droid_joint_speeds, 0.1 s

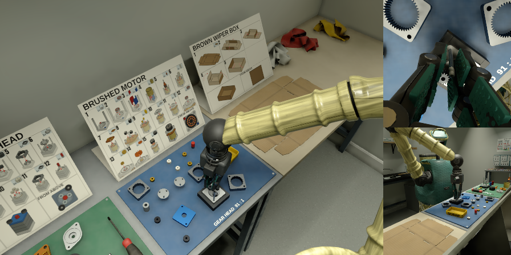R joints 157 27 32 126 -44 -55 106, 553 -130 67, 1 0 -100, -80 -60 -1, 14. Torso joints 448. Camera 113 147 890, 61 -28 -74, -40 -92 1

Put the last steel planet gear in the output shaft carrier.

[-0.01, -0.01, -0.02, 0.02, -0.02, 0.04, 0.01, 0.90, 0.000]
